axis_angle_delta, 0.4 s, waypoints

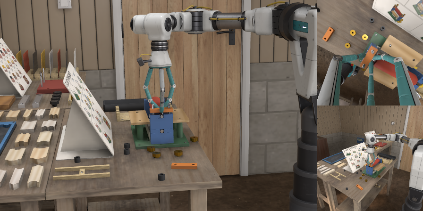R 512 -150 137, 1 5 -100, -2 -100 -5, 20, tips 0 -22 199, 9 10 197, -9 10 197. Base. Camera 754 1628 588, -13 -96 -24, -99 14 -2

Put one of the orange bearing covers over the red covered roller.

position: 0.0 0.0 -0.9; rotation: 0.90 -0.22 -0.37 0.1; gripper: 0.6; thumb: 0.0 1.3 -0.3; index: -0.5 -0.7 -0.3; middle: 0.5 -0.7 -0.3
base: 0.0 0.0 0.0
